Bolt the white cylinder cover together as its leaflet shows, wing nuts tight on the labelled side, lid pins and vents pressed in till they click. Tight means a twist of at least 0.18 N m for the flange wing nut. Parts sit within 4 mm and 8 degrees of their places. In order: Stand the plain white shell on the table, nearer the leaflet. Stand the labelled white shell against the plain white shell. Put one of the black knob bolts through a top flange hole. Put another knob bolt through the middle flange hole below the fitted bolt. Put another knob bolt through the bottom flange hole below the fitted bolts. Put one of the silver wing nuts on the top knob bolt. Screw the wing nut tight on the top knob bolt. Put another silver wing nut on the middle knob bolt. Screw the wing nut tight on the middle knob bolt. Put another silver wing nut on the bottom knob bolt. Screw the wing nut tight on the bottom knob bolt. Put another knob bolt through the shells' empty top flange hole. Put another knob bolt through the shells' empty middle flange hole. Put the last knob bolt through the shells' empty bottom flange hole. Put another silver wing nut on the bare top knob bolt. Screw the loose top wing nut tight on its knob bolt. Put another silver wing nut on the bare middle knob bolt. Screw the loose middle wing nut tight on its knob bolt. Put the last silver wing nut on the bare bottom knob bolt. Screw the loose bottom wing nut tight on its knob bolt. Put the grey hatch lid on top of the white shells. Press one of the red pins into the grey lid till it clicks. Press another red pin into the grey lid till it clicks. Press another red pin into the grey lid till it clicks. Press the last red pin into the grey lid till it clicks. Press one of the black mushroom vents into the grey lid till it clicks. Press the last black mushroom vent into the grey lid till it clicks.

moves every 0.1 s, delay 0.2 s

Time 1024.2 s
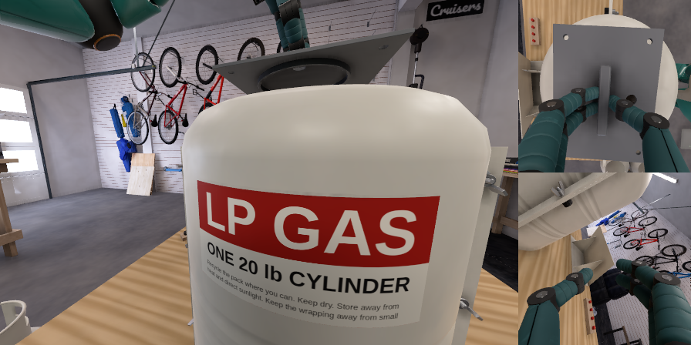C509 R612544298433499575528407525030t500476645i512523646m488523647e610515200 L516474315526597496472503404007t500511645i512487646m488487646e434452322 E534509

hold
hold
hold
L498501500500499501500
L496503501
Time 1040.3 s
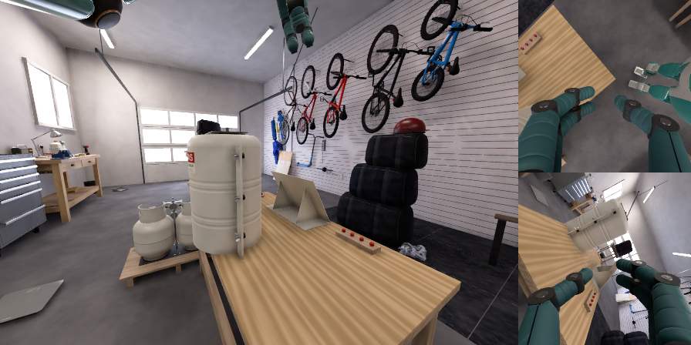C509 R612543298433499575528407524030t500476645i512523646m488523647e610514199 L514464314523597496473503404025t500522645i512479647m488480647e435445320 E534509

B504495503
B506493504
B508490506
B510488508
B511486509
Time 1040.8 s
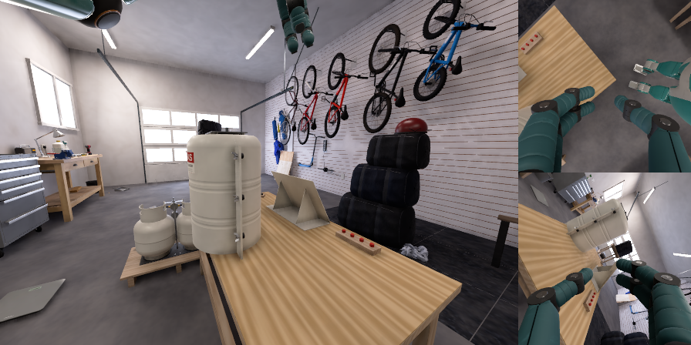C509 R612543298433499575528407524030t500476645i512523646m488523647e610514199 L514464314523597496473503404025t500522645i512479647m488480647e435445321 E534509

B513484510
B515482511
B517480512
B518479514
B520477515
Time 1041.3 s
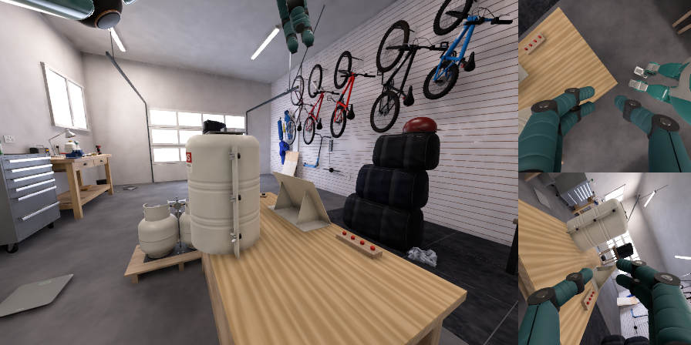C509 R612543298433500575528407524030t500476645i512523646m488523647e609514199 L514464314523597496473503404025t500522645i512479647m488480647e435445321 E534509

B522474516
B523473517
B524471518
B525470519
B526469520
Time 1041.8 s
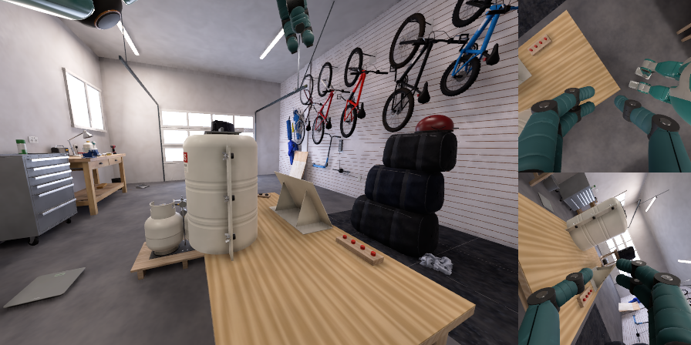C509 R612543298433499575528407525030t500476645i512523646m488523647e608514198 L514464314523597496473503404025t500522645i512479647m488480647e434445321 E534509

B528467521
B529466522
B530465522
B530464522
B531464523
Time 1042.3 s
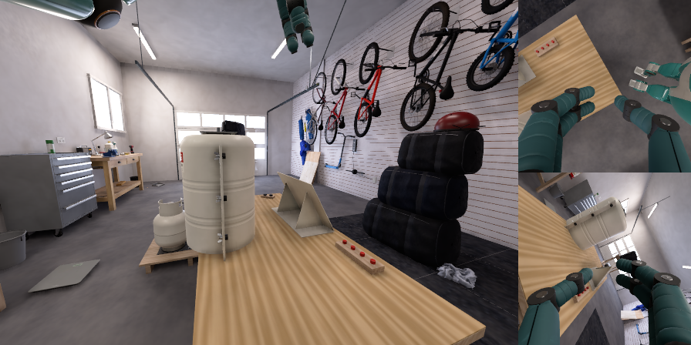C509 R612544298433499575528407525030t500476645i512523646m488523647e608514198 L514464314523597496473503404025t500522645i512479647m488480647e434445321 E534509

B532463524
B533462524
B533461525
B533461525
B533461525
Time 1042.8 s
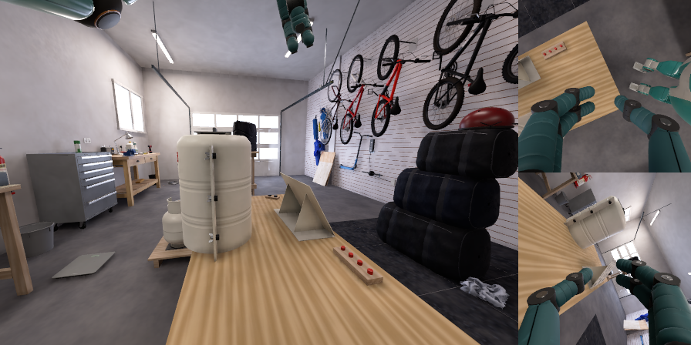C509 R612543298433500575528407525030t500476645i512523646m488523647e608514198 L514464314523597496473503404025t500522645i512479647m488480647e434445321 E534509

B533461524
B533461524
B533462525
B533462525
B532462524
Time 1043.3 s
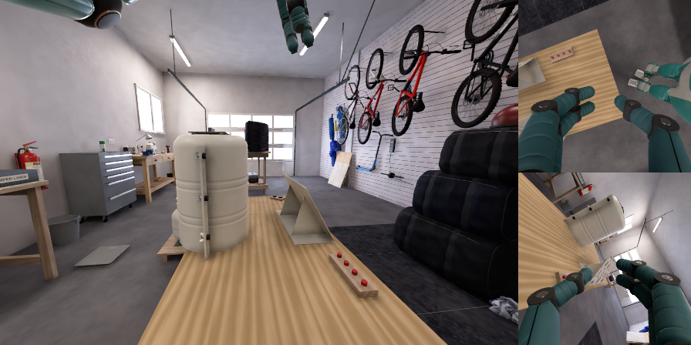C509 R612543298433499575528407525030t500476645i512523646m488523647e608514198 L514464314523597496473503404025t500522645i512479647m488480647e434445321 E534509

B532463523
B531464523
B530464523
B529465522
B528467521
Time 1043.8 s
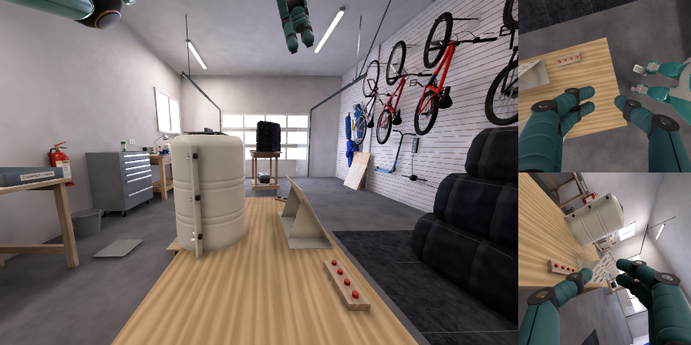C509 R612544298433499575528407525030t500476645i512523646m488523647e608514198 L514464314523597496473503404025t500522645i512479647m488480647e434445321 E534509

B528468520
B526469520
B525470519
B523473517
B522474516
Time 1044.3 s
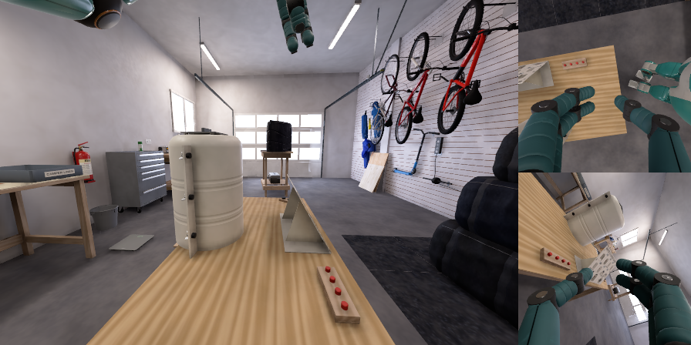C509 R612544298433499575528407525030t500476645i512523646m488523647e608514198 L514464314523597496473503404025t500522645i512479647m488480647e434445320 E534509

B521476516
B519477515
B518479513
B516481511
B514483511
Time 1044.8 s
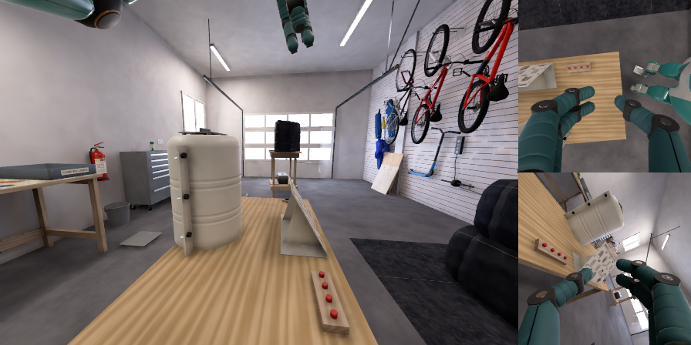C509 R612544298433499575528407525030t500476645i512523646m488523647e609514198 L514464314523597496473503404025t500522645i512479647m488480647e434445320 E534509

B512485510
B510487508
B508490506
B507492505
B505494504
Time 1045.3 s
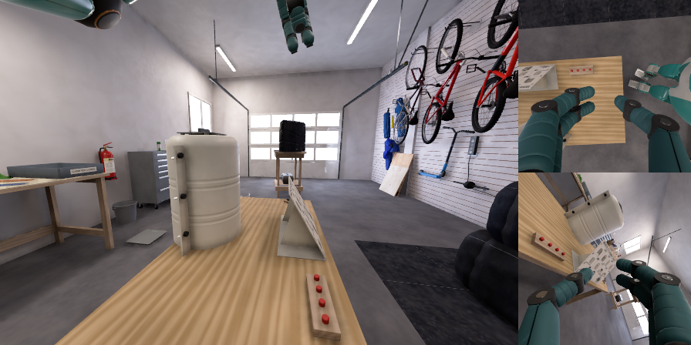C509 R612544298433499575528407525030t500476645i512523646m488523647e610514199 L514464314523597496473503404025t500522645i512479647m488480647e435445320 E534509

B503496502
hold
hold
hold
hold
